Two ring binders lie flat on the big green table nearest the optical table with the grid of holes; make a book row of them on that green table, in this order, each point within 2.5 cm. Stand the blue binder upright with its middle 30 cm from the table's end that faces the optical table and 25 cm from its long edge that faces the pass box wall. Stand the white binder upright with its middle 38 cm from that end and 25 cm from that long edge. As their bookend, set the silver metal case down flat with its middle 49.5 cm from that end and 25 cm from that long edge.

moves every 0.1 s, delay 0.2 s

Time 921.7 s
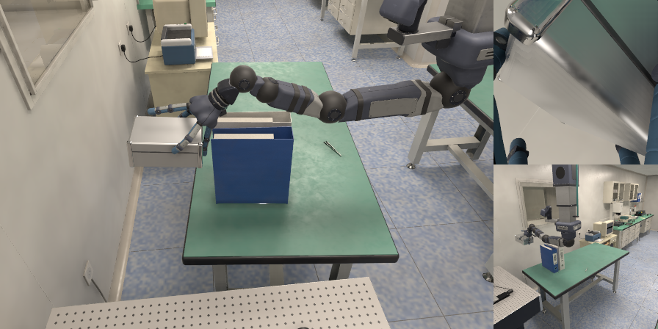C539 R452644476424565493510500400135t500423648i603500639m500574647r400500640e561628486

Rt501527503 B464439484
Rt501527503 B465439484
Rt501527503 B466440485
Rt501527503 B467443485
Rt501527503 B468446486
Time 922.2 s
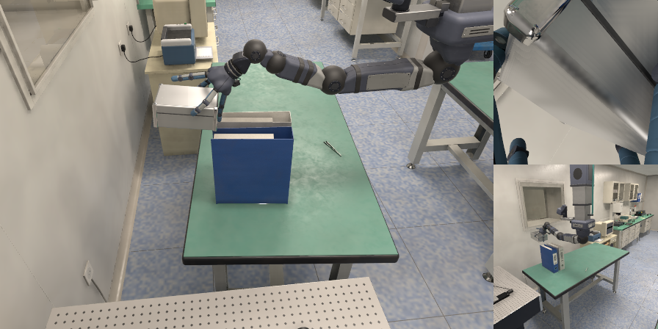C539 R460644524424565497504500400135t500423648i603500639m500574648r400500640e570628528

Rt501526503 B471449487
Rt501526503 B474453488
Rt501526503 B477459489
Rt501527503 B480465491
Rt501527503 B483471493
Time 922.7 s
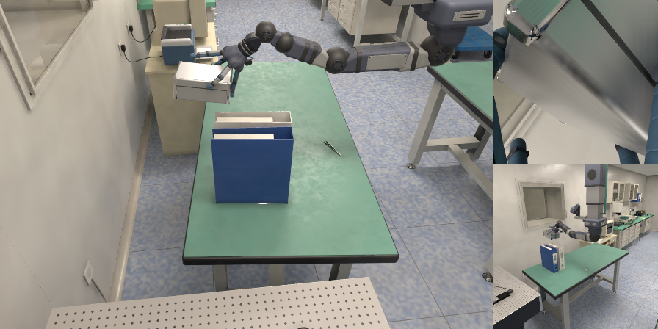C539 R469644567424565501499500400135t500423648i603500639m500574648r400500640e579628565

Rt501527503 B487478494
Rt501527503 B491485496
Rt501527503 B496492498
Rt501527503
Rt501527503
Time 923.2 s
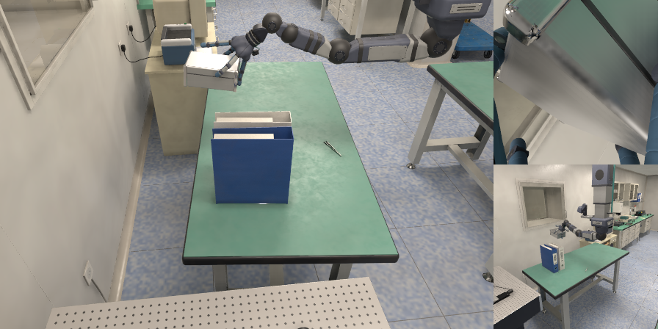C539 R475644588424565503496500400135t500423648i603500639m500573648r400500640e584628583

Rt501527503
Rt501527503
Rt501527503
Rt501527503
Rt501527503
Rt501527503
Rt501527503
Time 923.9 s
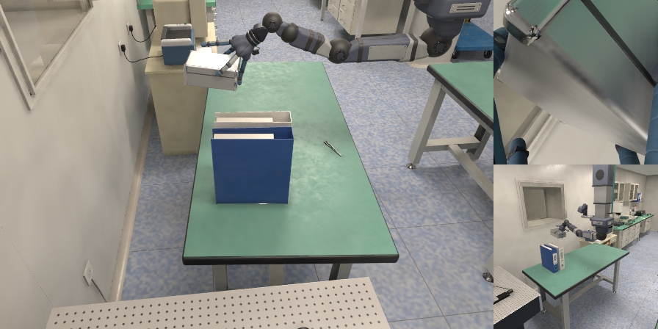C539 R475644588424565503496500400134t500423648i603500639m500573648r400500640e585628583

Rt501527503
R500500500t501526503
R501507499500500501500t501526503
R502518499500500500500t501527503
R503527498500500500500t501527504m496442493
R506536497500500499500
R509543496500499499500
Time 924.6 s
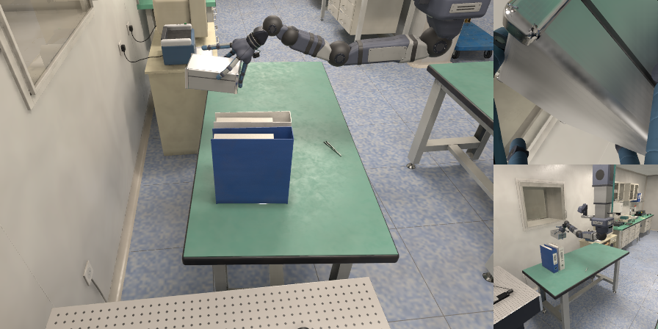C539 R476648588424565503496500400135t500423647i603500639m500573648r400500640e585632583

R512546496500499499500
R514547497500500498500
R516546496500500498500
R517545496500499499500
R520544496500499499500
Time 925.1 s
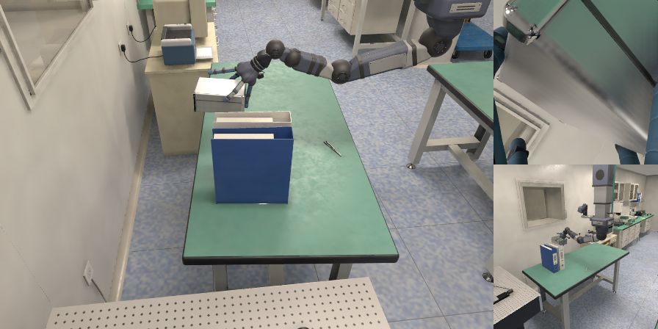C539 R481673586428569503497500400135t500422648i603500639m500573648r400500640e590651582

R522543497500500498500
R524542496500500498500
R525542496500500498500
R528541496500499499500
R529539496500499499500
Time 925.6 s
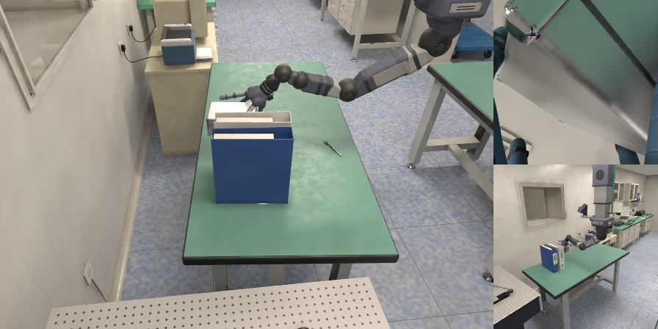C539 R493699584432573502497500400135t500422648i603500639m500573648r400500640e601670581

R529536496500500498500
R526532496499500498500
R518528495500499498500
R508526495500498497500
R500522492500498497500
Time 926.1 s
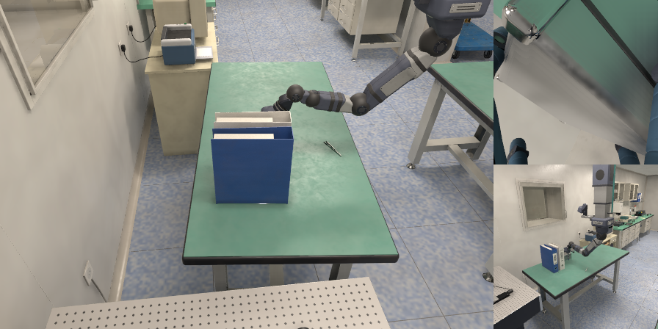C539 R509721582435576501498500400135t500422648i603500639m500573648r400500640e615684581

R499520493500498498500
R500516491500498498500
R500509488
R499503486
R501501487500500499500
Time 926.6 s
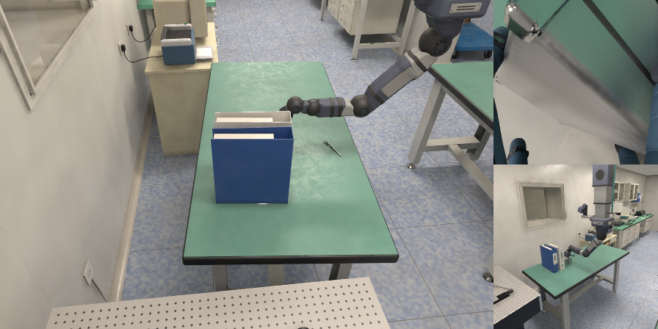C539 R511735578441580499502500400135t500422647i601500640m499573648r400500640e615685580

R501500489t501527504m500443493
R499500489500499499500
R499502488500499498500
R499503489500499497500
R500502491t501530504m501446492
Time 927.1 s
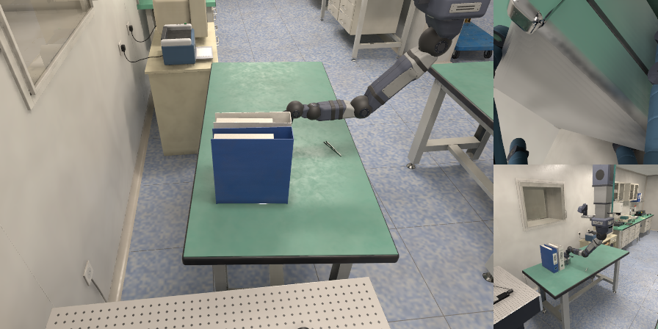C539 R511736573441581499501500400134t500420647i599500641m498571649r400500640e615684577

hold
R501500496
hold
hold
R500497499500500501500
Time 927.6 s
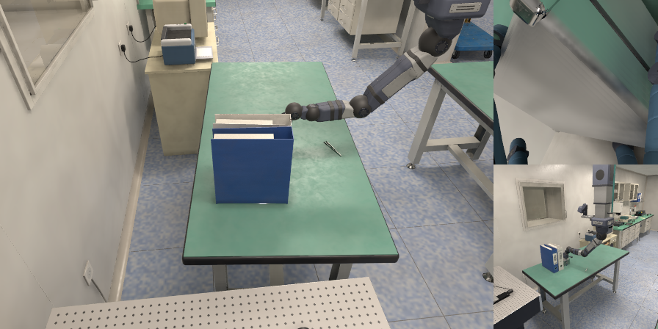C539 R511737570443582498502499400134t500420647i599500641m498570649r400500640e614683575

Rm502446492
hold
hold
R500497499500500501500
hold
hold
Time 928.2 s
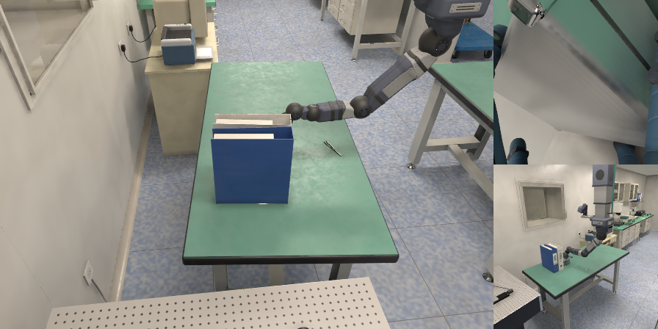C539 R511737570441581498501499400134t500420647i599500641m500570649r400500640e614684575

hold
hold
R500501499500500499500t500515503i501500499m499472500
Rt500499500i501500500m500500501
Rm500501500
R500499499501499499500i501500499
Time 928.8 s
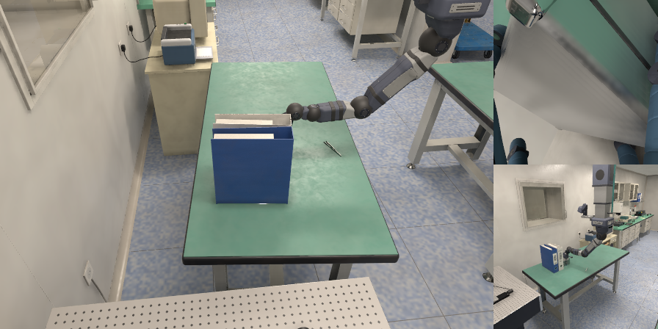C539 R511737570441581498501498400135t500420647i599500641m501570649r400500640e615684576

Rt500500501m499500500
Ri499500501m499501500
Rt500498501i498500502m498504500
Ri498500501
Ri501500500m499504500
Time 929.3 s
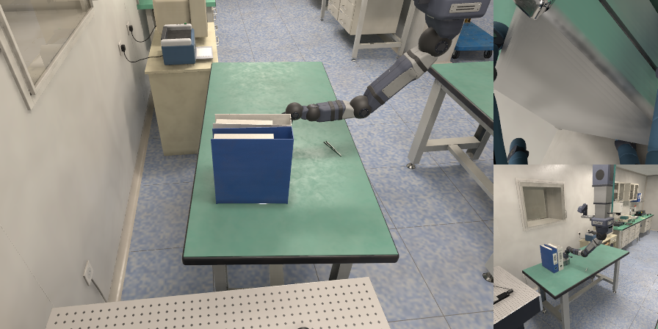C539 R511737570441581498501499400139t500417647i599500641m501572649r400500640e614684575

Rm499504499
R501498499500500498500
R502494499501500497500
R501487499t500502500m500504499
R501481500500500499500t500501500
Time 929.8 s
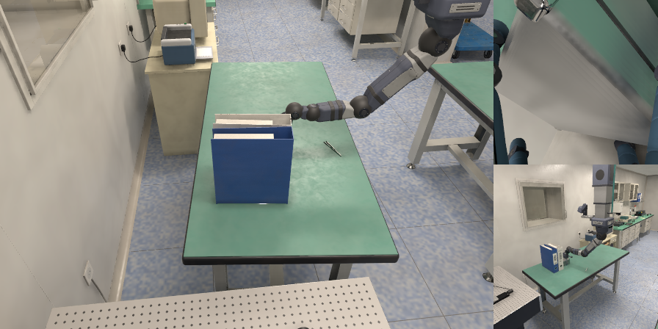C539 R511736570442582499502499400144t500414647i599500641m500574650r400500640e614683575

R501478504500500500500t500501500
R500477510500501503500t500501500
R501476521499503506500i502500499m500503499r497500498
R501474531499505509500i509500494m500504499r493500495
R503472537500505511500i510500493m500505499r490500493
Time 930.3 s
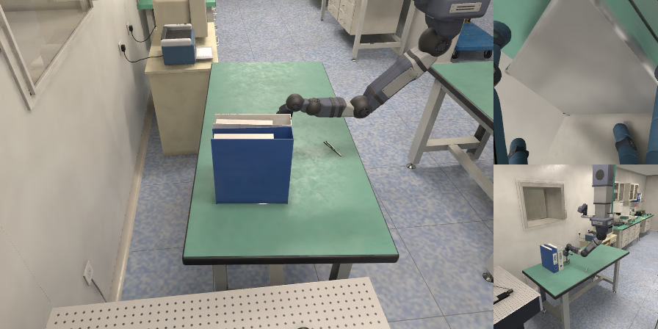C539 R511727572442582500501500400145t500416647i599500641m500577649r400500640e614684576

R506470538501505512500t500499500i507500495m500504499r492500493
R509471537501506511500i505500496m500503499r493500494
R510472532501505510500t500499499i505500496r493500494
R510477526501504508500
R508484519501503506500i504500496r494500494
